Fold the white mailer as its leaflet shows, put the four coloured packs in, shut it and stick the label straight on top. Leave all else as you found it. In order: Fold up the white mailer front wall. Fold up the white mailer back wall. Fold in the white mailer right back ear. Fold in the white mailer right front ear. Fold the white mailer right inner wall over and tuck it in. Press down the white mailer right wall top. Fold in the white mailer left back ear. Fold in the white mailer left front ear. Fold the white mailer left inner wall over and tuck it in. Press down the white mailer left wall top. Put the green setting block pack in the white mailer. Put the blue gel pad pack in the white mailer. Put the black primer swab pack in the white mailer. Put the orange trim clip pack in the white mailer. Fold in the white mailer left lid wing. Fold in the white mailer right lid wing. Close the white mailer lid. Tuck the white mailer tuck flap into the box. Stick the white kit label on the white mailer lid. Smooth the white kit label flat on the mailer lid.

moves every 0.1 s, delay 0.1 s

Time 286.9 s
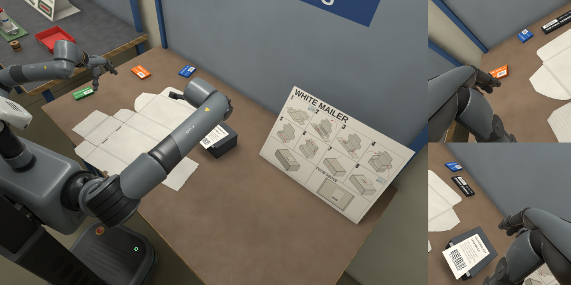C551 R491678427499600500541500591096t517487622i529606624m506607625r482607621e440639328 L378696498499600500458499409096t517513622i529394623m506393625r482393621e282683477

hold
R500499500 L500499500
R500496500e500496500 L500496500e500496500
R500492500e500492500 L500492500e500492500
R500489500e500488500 L500488499e500488500
R500485499e500485500 L500486499e500485500
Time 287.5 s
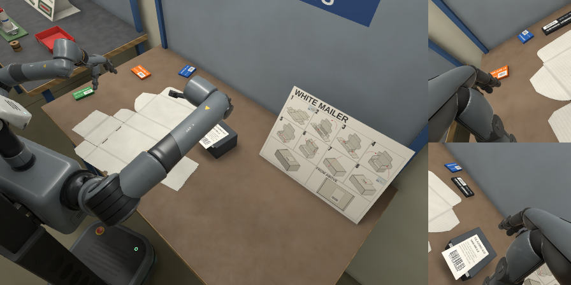C551 R491676428499600500541500591096t517487622i529606624m506607625r482607621e440638328 L378695498499600500458499409096t517513622i529394623m506393625r482393621e283681477

R500482500e500481500 L500482500e500482500
R500478500e500479500 L500478500e500479500
R499476500e500478500 L500475500e501478500
R499472500e499478501 L500473500e501476500
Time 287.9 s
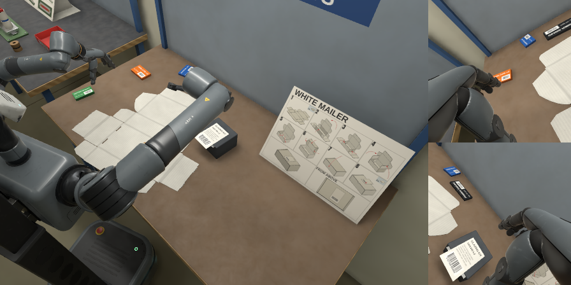C551 R491670428499600500541500591096t517487622i529606624m506607625r482607621e440630328 L378688498499600500458499409096t517513622i529394623m506393625r482393621e283673477

R500475500e499479501 L500476500e501478500
R500479500e500480500 L499479500e500480500
R500481500e500480499 L500480500e500480500
R500480500e500479500 L500479500e500479500
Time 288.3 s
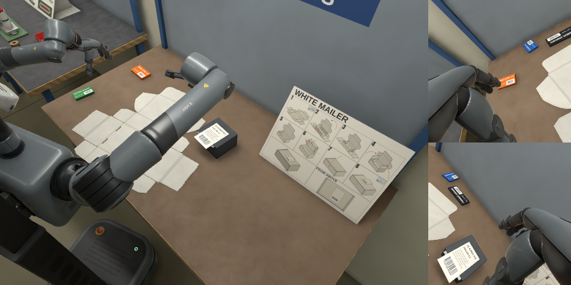C551 R491658427499600500541500591096t517487622i529606624m506607625r482607621e440621328 L378677498499600500458499409096t517513622i529394623m506393625r482393621e283664477

R500480500e500479500 L500481500e500480500
R500479500e500479500 L500480500e500480500
R500478500e500479500 L500478500e500479500
R500479500e500479500 L500478500e500479500
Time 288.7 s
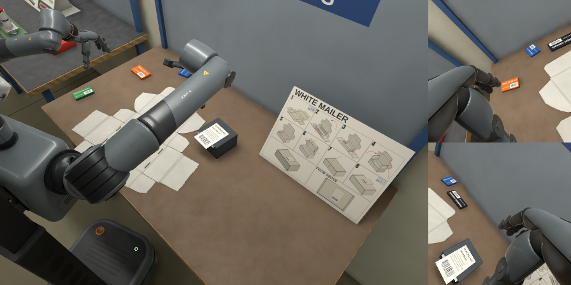C551 R491649428499600500541500591096t517487622i529606624m506607625r482607621e440612328 L378668498499600500458499409096t517513622i529394623m506393625r482393621e283655477

R500480500e500479499 L500480500e499479500
R500479499e500479499 L500480500e499479500
R500477500e500479500 L500477500e500478500
R500478500e500479500 L499478500e500479500
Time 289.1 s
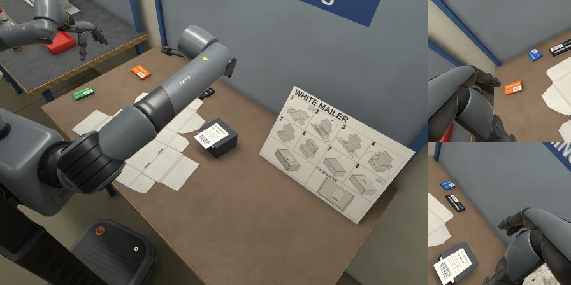C551 R491640427499600500541500591096t517487622i529606624m506607625r482607621e440603328 L378659498499600500458499409096t517513622i529394623m506393625r482393621e283646477

R500480500e500479500 L500480500e500480500
R500481500e500479499 L500481500e500480500
R499479500e500479500 L500478500e500478500
R499479500e500479500 L500478500e500479500
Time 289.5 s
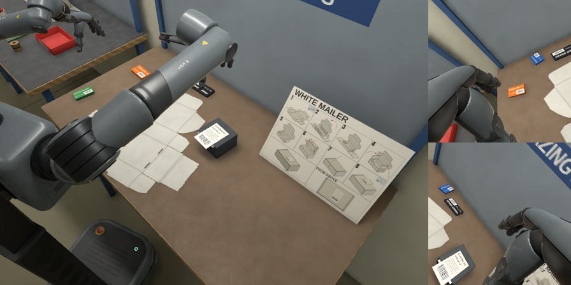C551 R491631427499600500541500591096t517487622i529606624m506607625r482607621e440594328 L378650498499600500458499409096t517513622i529394623m506393625r482393621e283637477

R500478500e500479500 L500478500e500479500
R500479500e500479500 L500480500e499479500
R500479500e500479500 L500479500e499479500
R500479500e500479500 L500479499e500479500
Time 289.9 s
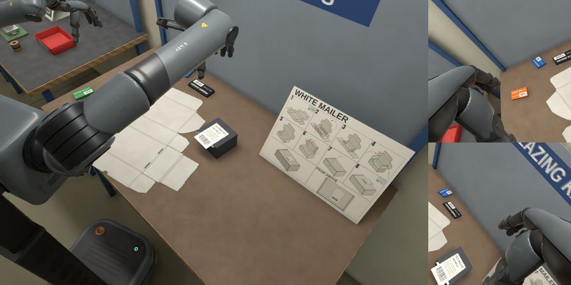C551 R491622428499600500541500591096t517487622i529606624m506607625r482607621e440585328 L378640498499600500458499409096t517513622i529394623m506393625r482393621e283628477

R500478500e500479500 L500478499e500479500
R500479500e500479500 L499479500e500479500
R500479500e500479500 L499480500e499479500
R500479500e500479500 L500480500e500479500
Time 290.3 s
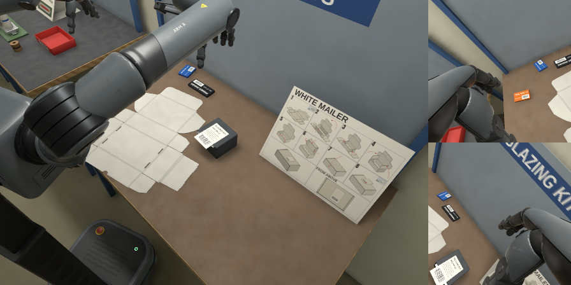C551 R491613428499600500541500591096t517487622i529606623m506607625r482607621e440576328 L378631498499600500458499409096t517513622i529394623m506393625r482393621e283619477

R500479500e500479500 L500479500e500479500
R500479499e500479500 L500478500e500479500
R500479499e500479499 L500479500e500479500
R499478500e500479500 L500479500e500479500
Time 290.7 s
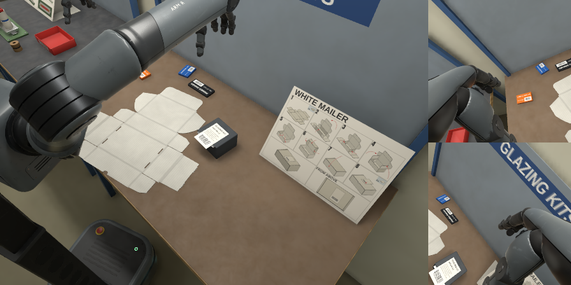C551 R491605428499600500541500591096t517487622i529606623m506607625r482607621e440567328 L378624498499600500458499409096t517513622i529394623m506393625r482393621e283610477

R499479500e500479500 L500479500e500479500
R500483500e500479500 L500482500e499480500
R500486500e500480499 L500486500e498482500
R500490500e500486499 L500490500e499487500
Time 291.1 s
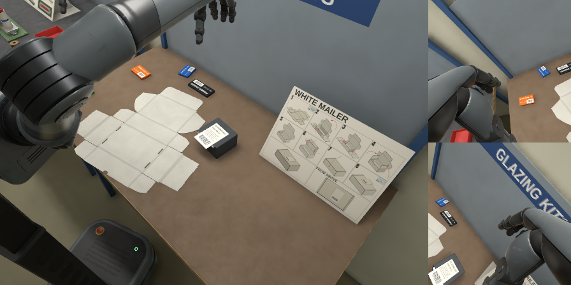C551 R491595427499600500541500591096t517487622i529606623m506607625r482607621e440558328 L378614498499600500458499409096t517513622i529394623m506393625r482393621e283601477

R500493500e500493500 L500493500e500493500
Re500498500
hold
hold
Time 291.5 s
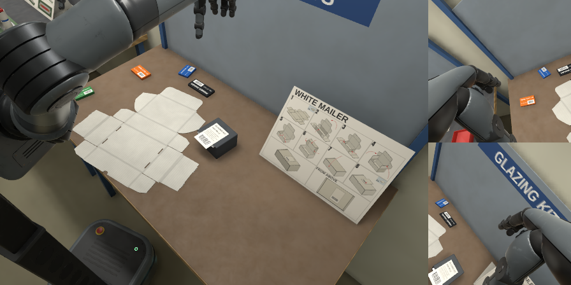C551 R491592427499600500541500591096t517487622i529606624m506607625r482607621e440554328 L378611498499600500458499409096t517513622i529394623m506393625r482393621e283597477

B500500498
B500500492
B500500483
B500500472
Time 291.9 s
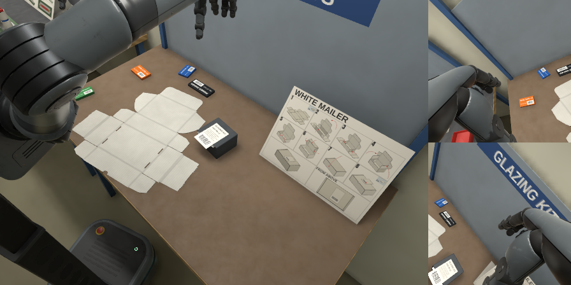C551 R491592426500600500542500591096t517487622i529606623m506607625r482607621e440554327 L379611498499600500457499410096t517513622i529394623m506393625r482393621e283597477

R501500498 B500500463
L502499498 B500500456
R501500498 B500500449
B500500442
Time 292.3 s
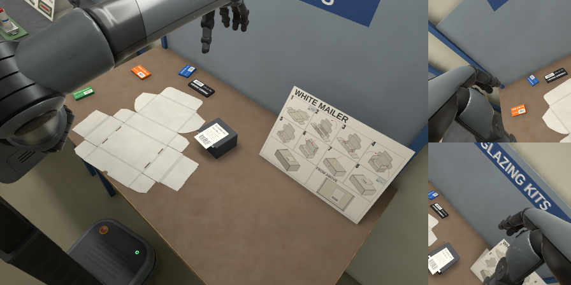C551 R497593409499600500552500585096t517487622i529606623m506607625r482607621e436554318 L394611493499600500447499415096t517513622i529394623m506393625r482393621e295597483

R500499499 B500500435
B500500430
L501500499 B500500425
R500500498 B500500421
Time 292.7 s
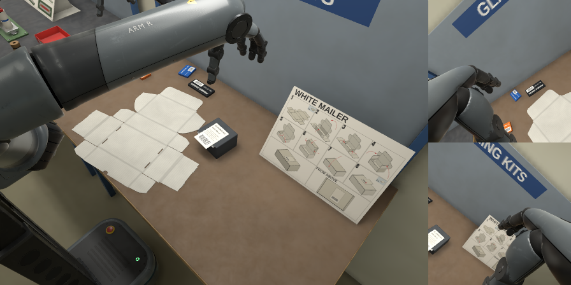C551 R503592379499600500568500574096t517487622i529606623m506607625r482607621e425554303 L418611482499600500432499427096t517513622i529394623m506393625r482393621e318597491

B500500418
B500500417
B500500416
B500500416
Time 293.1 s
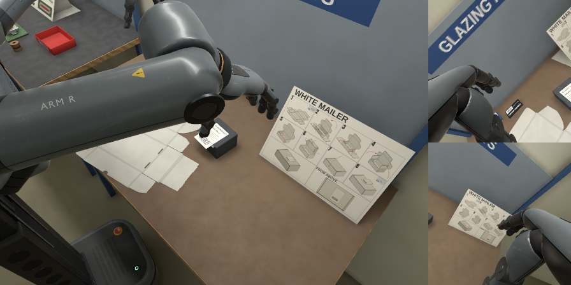C551 R501593341499600500583500555096t517487622i529606623m506607625r482607621e408554286 L444611462499600500416499446096t517513622i529394623m506393625r482393621e348597495

B500500417
B500500420
B500500423
B500500426
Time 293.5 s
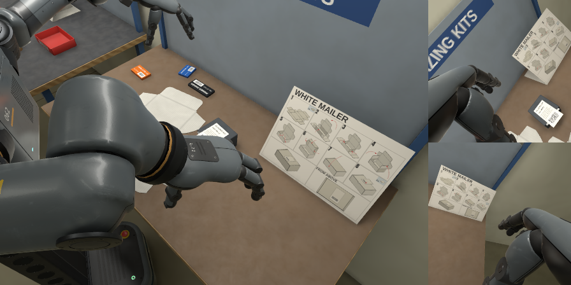C551 R491592305500600500594500533096t517487622i529606623m506607625r482607621e387554274 L464611436499600500405499467096t517513622i529394623m506393625r482393621e379597491

B500500432
B500500439
B500500446
R500500502 B500500453
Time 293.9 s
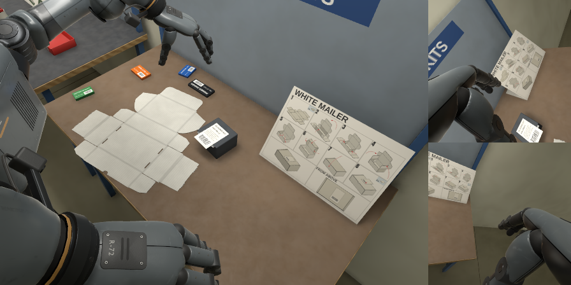C551 R476592278500600501599500514096t517487622i529606623m506607625r482607621e367554268 L475611412499600500401499487096t517513622i529394623m506393625r482393621e404597482

L499500502 B500500461
B500500469
R501499501 B500500478
B500500487
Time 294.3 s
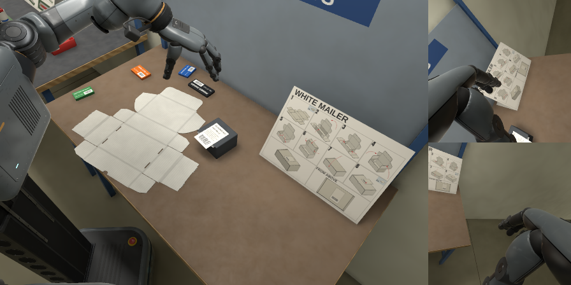C551 R466593265500600501600500503096t517487622i529606623m506607625r482607621e355554267 L479611398499600501400499498096t517513622i529394623m506393625r482393621e418597475

R501500502 L500500502 B498500496
B491500500
B478500501
B464500501
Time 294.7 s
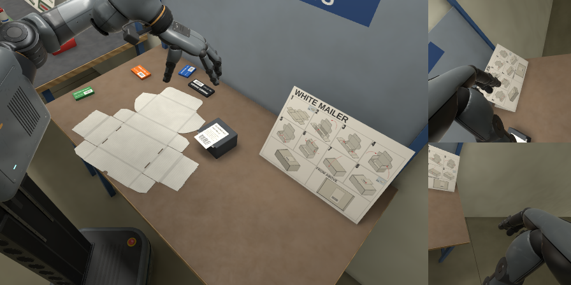C551 R463593264499600501600501502096t517487622i529606623m506607625r482607621e351554267 L479611396499600501400499499096t517513622i529394623m506393625r482393621e419597473

B452500501
B444500500
B439500500
R498499500 B438500500
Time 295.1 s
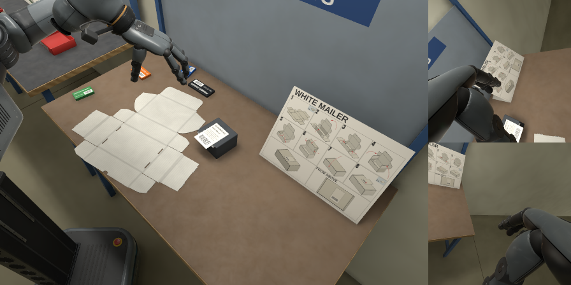C551 R445593264499600501600501502096t517487622i529606623m506607625r482607621e333554267 L460611396499600500400499499096t517513622i529394623m506393625r482393621e400597473

B441500500
B448500500
B457500500
B468500500
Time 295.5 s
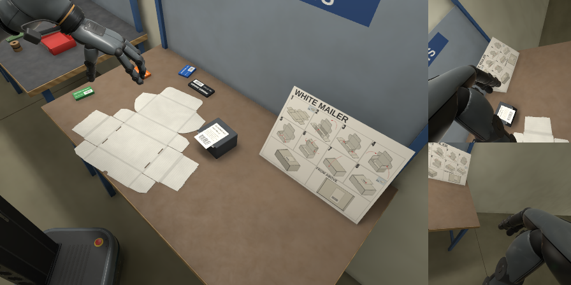C551 R418592263500600500600500502096t517487622i529606623m506607625r482607621e308554266 L434611396500600500400500499096t517513622i529394623m506393625r482393621e375597473

B481500500
B494500502
B500500510
B501500522
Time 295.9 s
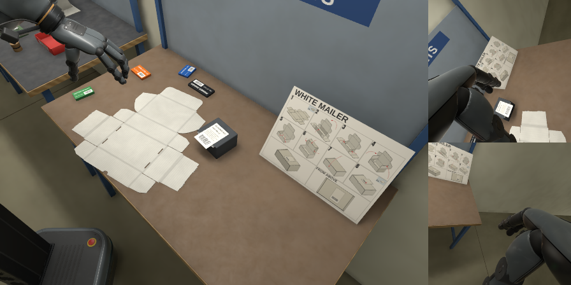C551 R409592263500600501600500502096t517487622i529606623m506607625r482607621e298554266 L424610396500600500400500499096t517513622i529394623m506393625r482393621e365597473

R503501502 B500500536
R498498503 L497498503 B500500547
B500500556
B500500564
